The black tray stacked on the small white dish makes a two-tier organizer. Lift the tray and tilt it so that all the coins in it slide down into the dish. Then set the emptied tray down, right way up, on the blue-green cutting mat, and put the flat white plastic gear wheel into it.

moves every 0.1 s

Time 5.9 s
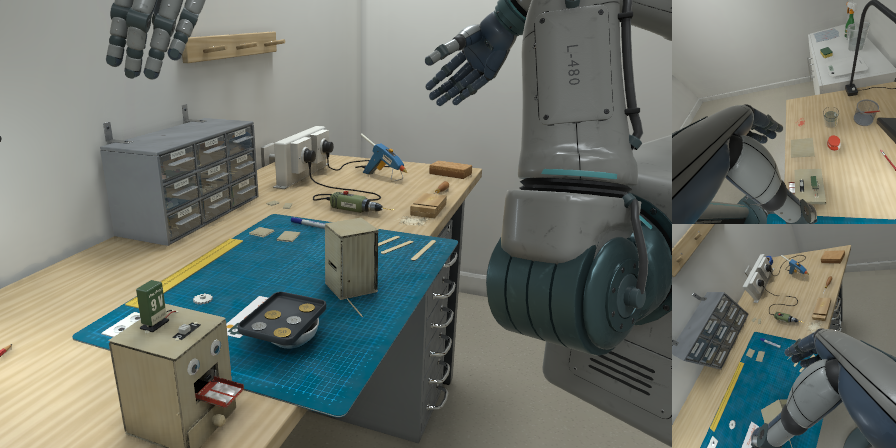C521 R541525485415550486515550585093t515490622i521603619m504605623r487605619l472601598e660518473 L456509393468594512502488599093t515510622i521397619m504395623r487394619l472398598e548486378

hold
L499502500
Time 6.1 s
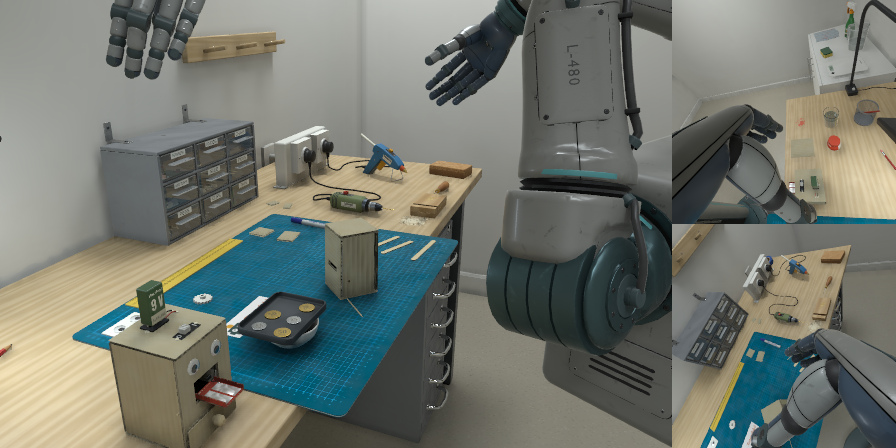C521 R541525485415550486515550585093t515490622i521603619m504605623r487605619l472601598e660518473 L456509393468594512502488599093t515510622i521397619m504395623r487394619l472398598e548486378

L498508501498502498500
L496518503495506494500e492499497
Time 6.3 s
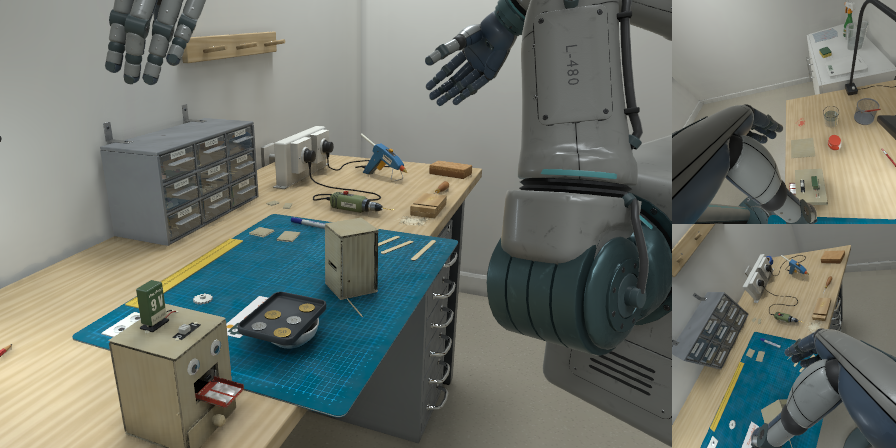C521 R541525485415550486515550585093t515490622i521603619m504605623r487605619l472601598e660518473 L455511393470595511505490599093t515510622i521397619m504395623r487394619l472398598e548486378

L493530506492511490500e486498495
L492541509489515487500e482499494
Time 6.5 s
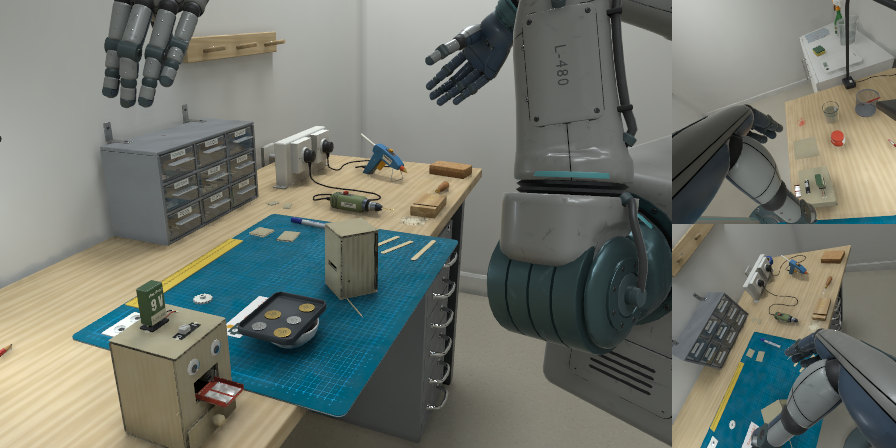C521 R541525485415550486515550585093t515490622i521603619m504605623r487605619l472601598e660518473 L454519394479598507513496599093t515510622i521397619m504395623r487394619l472398598e545486377

L493549512487520485500e478499492
L497556517486525483500e474500490
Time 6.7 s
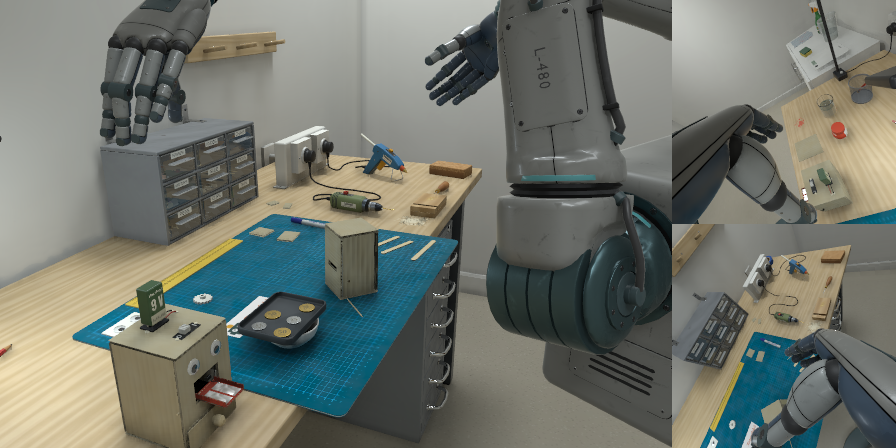C521 R541525485415550486515550585093t515490622i521603619m504605623r487605619l472601598e660518473 L453530397492600499529504596093t515510622i521397619m504395623r487394619l472398598e540486375

L502559521485530482500e472501488
L508559526486535482500e470503486
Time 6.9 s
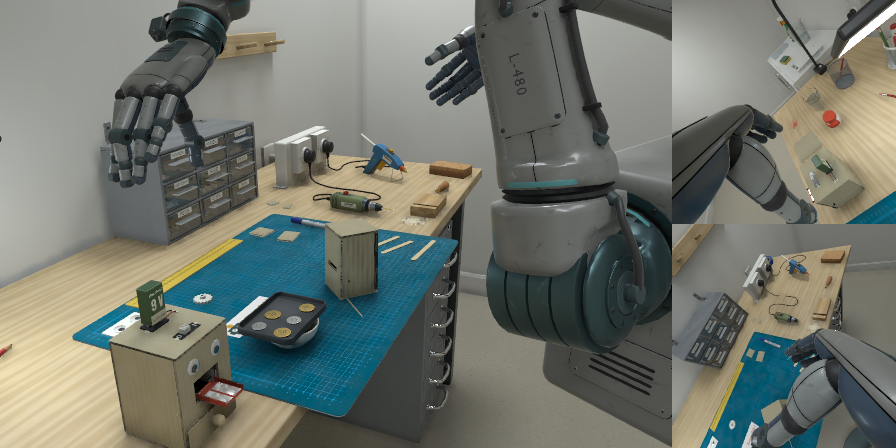C521 R541525485415550486515550585093t515490622i521603619m504605623r487605619l472601598e660518473 L454540400502600490545508589093t515510622i521397619m504395623r487394619l472398598e534486373

L514555531488539483500e469504485
L520550536490542485500e469505484
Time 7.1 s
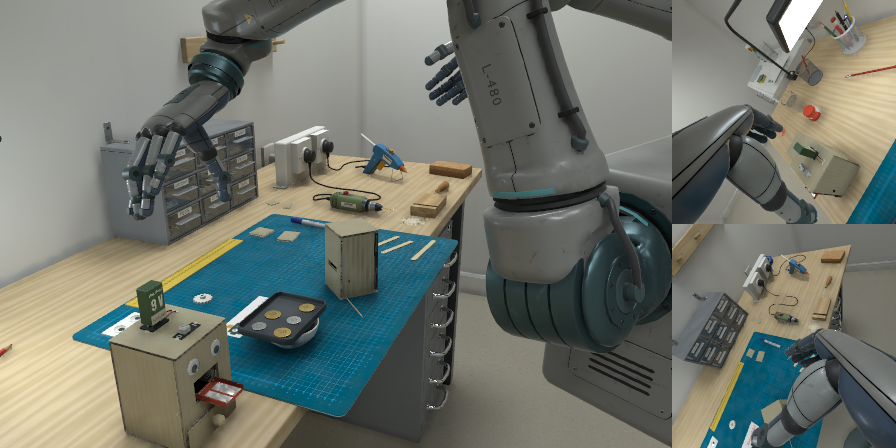C521 R541525485415550486515550585093t515490622i521603619m504605623r487605619l472601598e660518473 L458555407512596476575507566093t515510622i521397619m504395623r487394619l472398598e528487370

L525542539493544487500e469507482
L529533541497543490500e471509481
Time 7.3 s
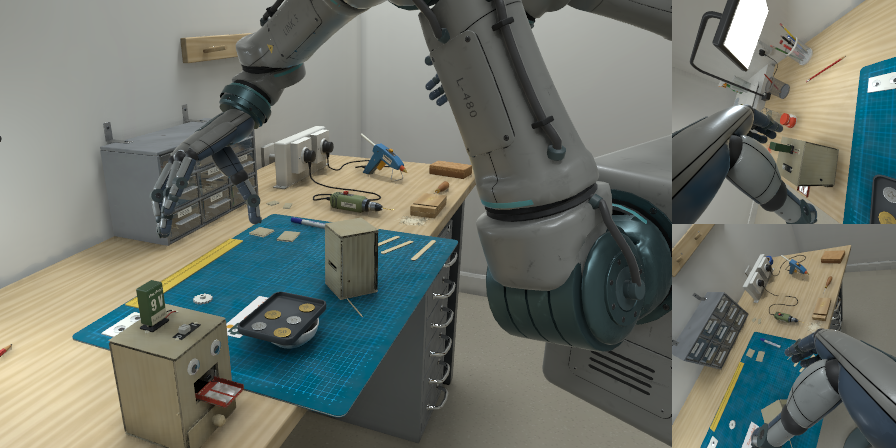C521 R541525485415550486515550585093t515490622i521603619m504605623r487605619l472601598e660518473 L464564416512594467593501537093t515510622i521397619m504395623r487394619l472398598e521489367

L532522540500541493500e473510481
L533513538502539496500e475510481
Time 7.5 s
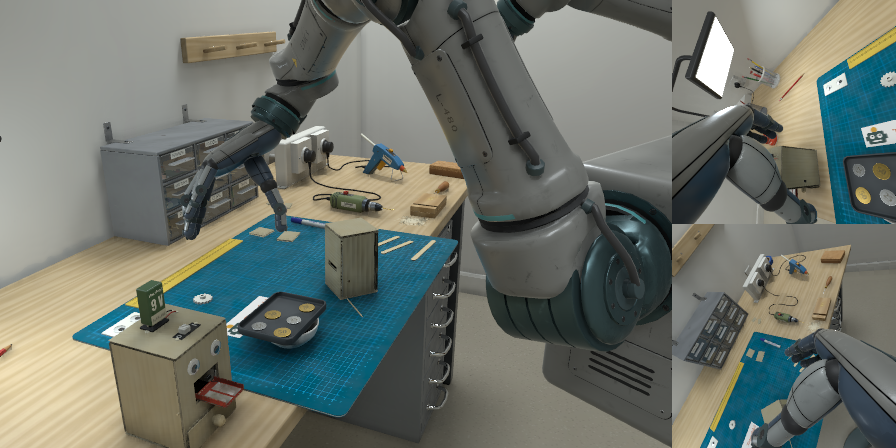C521 R541525485415550486515550585093t515490622i521603619m504605623r487605619l472601598e660518473 L470568424506593464600497507093t515510622i521397619m504395623r487394619l472398598e515491363

L531505534504535498500e478510483
L529499529505530499500e482509485
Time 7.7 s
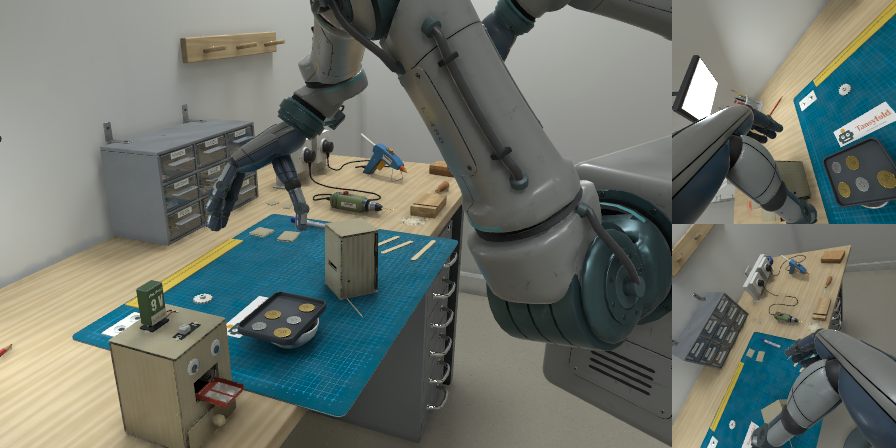C521 R541525485415550486515550585093t515490622i521603619m504605623r487605619l472601598e660518473 L475569429500594465599496488093t515510622i521397619m504395623r487394619l472398598e511493360

L524496523505524500500e486508487
L518495516504517500500e489507491
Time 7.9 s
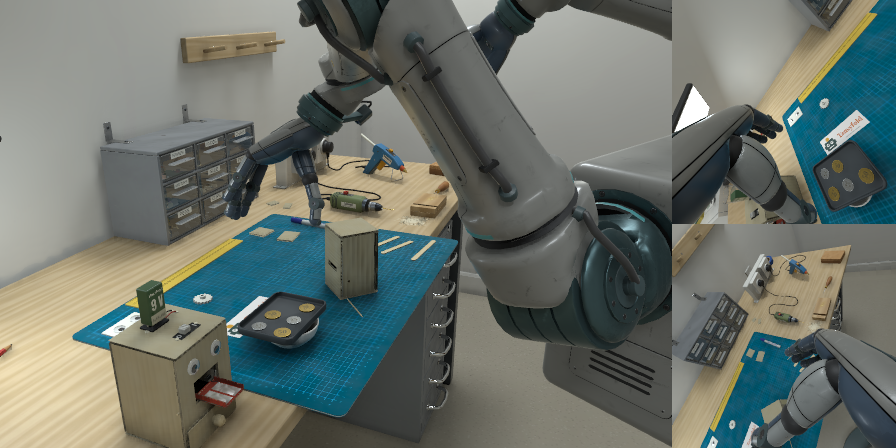C521 R541525485415550486515550585093t515490622i521603619m504605623r487605619l472601598e660518473 L481568436492595470594497466093t515510622i521397619m504395623r487394619l472398598e508494357

L511496510503510500500e493505494
hold
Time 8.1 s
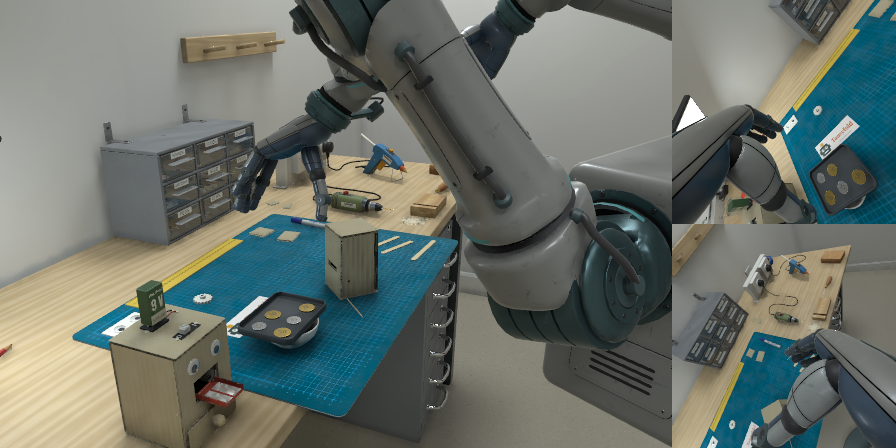C521 R541525485415550486515550585093t515490622i521603619m504605623r487605619l472601598e660518473 L483567437491595472592497461093t515510622i521397619m504395623r487394619l472398598e506495356

L501500501
hold
L500500500500500500500
hold
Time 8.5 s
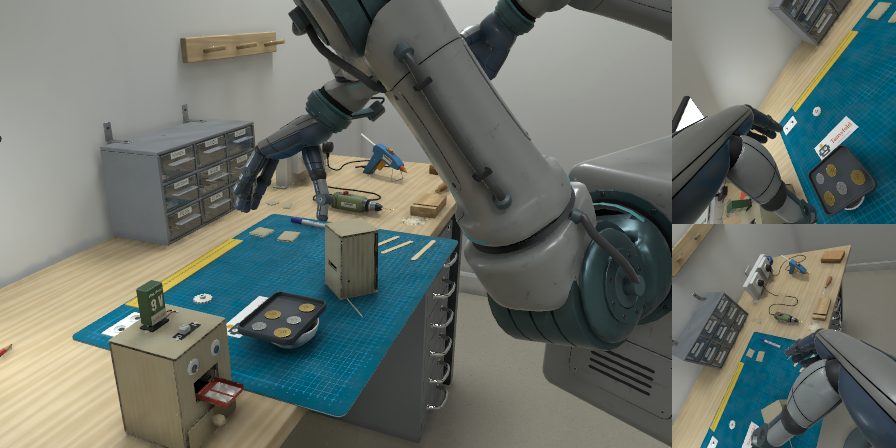C521 R541525485415550486515550585093t515490622i521603619m504605623r487605619l472601598e660518473 L483567438491596472592498460093t515510622i521397619m504395623r487394619l472398598e506496356

L501507499
L502517497
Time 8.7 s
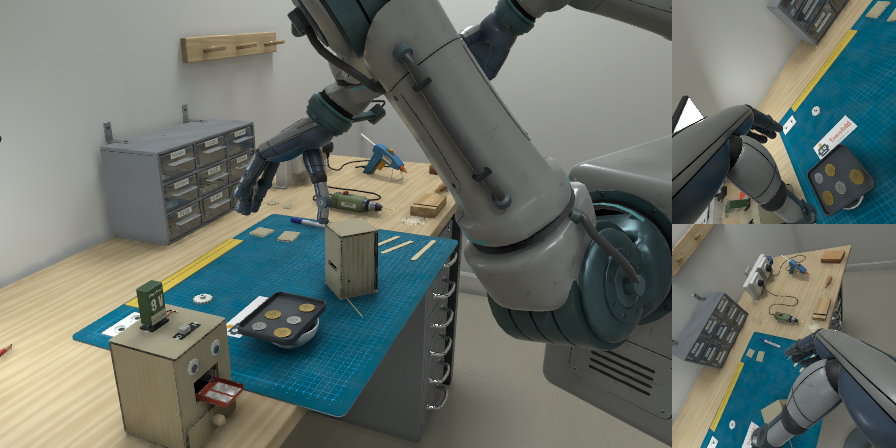C521 R541525485415550486515550585093t515490622i521603619m504605623r487605619l472601598e660518473 L484569437490596472592498460093t515510622i521397619m504395623r487394619l472398598e506496356

L502528497
L501537498
